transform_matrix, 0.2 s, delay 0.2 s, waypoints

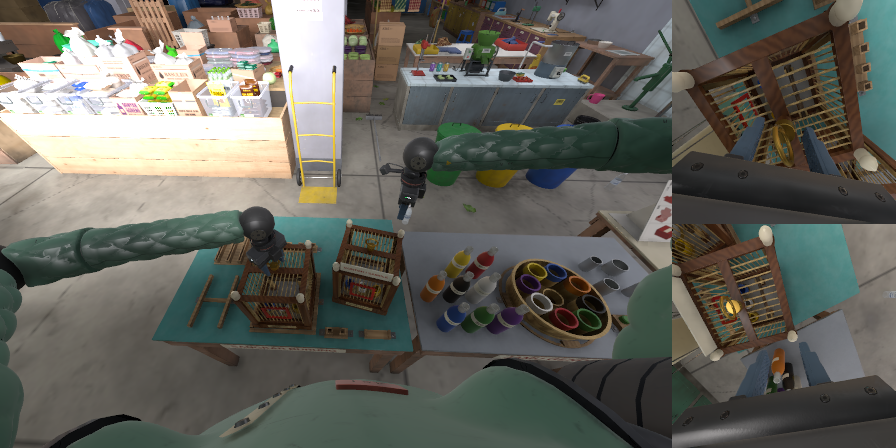R 631 -289 1152, 0 1 -100, 91 -40 0, 42. L 542 146 1039, -1 0 -100, 74 -67 0, 54. Base. Head -7 49. Camera 142 -11 1685, 65 -8 -76, -12 -99 0
right matrix: 0.404 0.915 0.000 0.631 0.915 -0.404 0.009 -0.289 0.009 -0.003 -1.000 1.152; gripper: 0.042
left matrix: 0.674 0.739 -0.008 0.542 0.739 -0.674 -0.004 0.146 -0.008 -0.003 -1.000 1.039; gripper: 0.054
base: 0.000 0.000 0.000
head: -0.120 0.850

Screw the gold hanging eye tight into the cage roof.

right matrix: 0.408 0.913 -0.009 0.631 0.913 -0.408 0.004 -0.290 0.000 -0.010 -1.000 1.152
left matrix: 0.620 0.784 -0.008 0.542 0.784 -0.620 -0.004 0.146 -0.008 -0.004 -1.000 1.039; gripper: 0.014
head: -0.117 0.849
